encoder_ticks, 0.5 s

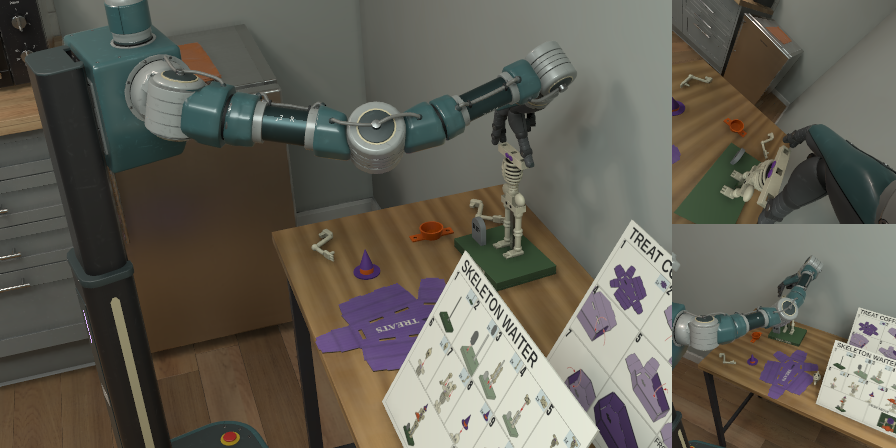R joints 74 39 -42 41 90 -99 -83, 644 -330 1062, 3 -1 -100, 13 99 -1, 96, tips 15 -12 123, 23 104 125, 6 105 126, -10 40 66, -21 39 59. Torso joints 758. Base. Camera -353 -1643 1903, 36 78 -51, 88 -47 -8
2894,2493,1567,2512,3068,917,1098,96,15,-12,123,23,104,125,6,105,126,-10,40,66,-21,39,59,758,0,0,2048

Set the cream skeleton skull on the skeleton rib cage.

2867,2586,1562,2694,3085,984,1313,70,15,3,124,23,89,125,6,85,126,-10,40,66,-21,39,59,757,0,0,2048
